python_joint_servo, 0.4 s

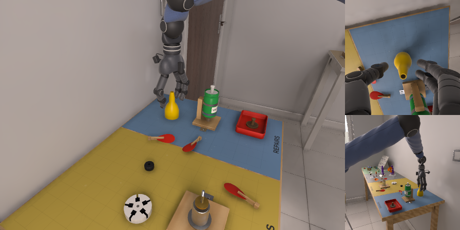R joints 124 31 -128 97 -67 25 -101, 817 -220 82, 0 0 -100, -29 -96 0, 71, tips 0 -48 176, 15 46 178, -15 46 178. Torso joints 506. Base. Camera 536 401 436, 34 -77 -54, -91 -41 1
arm.servo_j([2.160, 0.533, -2.236, 1.698, -1.170, 0.445, -1.756])
arm.gripper.move(0.071)
arm.move_thumb(0.000, -0.048, 0.176)
arm.move_index(0.015, 0.046, 0.178)
arm.move_middle(-0.015, 0.046, 0.178)
torso.move(0.506)
base.move(0.000, 0.000, 0.000)

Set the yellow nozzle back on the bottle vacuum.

arm.servo_j([2.078, 0.548, -2.217, 1.709, -1.149, 0.363, -1.744])
arm.move_thumb(0.000, -0.048, 0.177)
arm.move_middle(-0.015, 0.045, 0.178)
torso.move(0.507)
